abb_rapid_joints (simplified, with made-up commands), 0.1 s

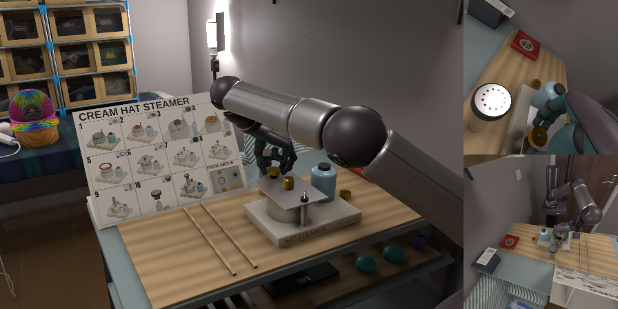R joints -41 58 -54 47 9 105 110, 609 115 127, -1 0 -100, -33 -94 0, 30, tips 14 24 124, 24 68 126, 6 70 126, -10 42 57, -22 41 52. Torso joints 593. Base. Camera -161 690 586, 79 -47 -40, -52 -85 -2
MoveAbsJ [-41.2,57.8,-54.2,46.9,8.8,104.7,109.8], v10, fine, tool0;
g_MoveTo 30.5;
Set_thumb [14.5,23.7,124.2];
Set_index [24.3,68.4,125.5];
Set_middle [6.3,70.0,125.8];
Set_ring [-10.3,41.6,56.7];
Set_little [-21.9,41.3,51.5];
Set_torso [593.4];
Set_base [0.0,0.0,0.0];

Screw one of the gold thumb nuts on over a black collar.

g_MoveTo 36.0;
Set_thumb [14.5,20.8,124.2];
Set_index [24.5,72.4,125.6];
Set_middle [6.2,72.5,124.8];
Set_ring [-10.3,40.8,62.3];
Set_little [-20.9,39.3,57.5];
Set_base [-0.2,0.0,0.0];
